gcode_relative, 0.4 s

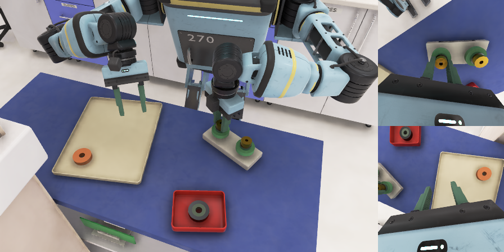R 501 -163 139, 43 20 -88, 44 -90 0, 48. L 443 71 73, 1 0 -100, 74 68 1, 27. Base. Camera 1022 109 697, -65 -15 -74, -21 98 -1

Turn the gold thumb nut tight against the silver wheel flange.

T2 G91 G1 X-0.4 Y-0.2 Z-0.1 A-0.1 B0.0 C7.5 S42.2
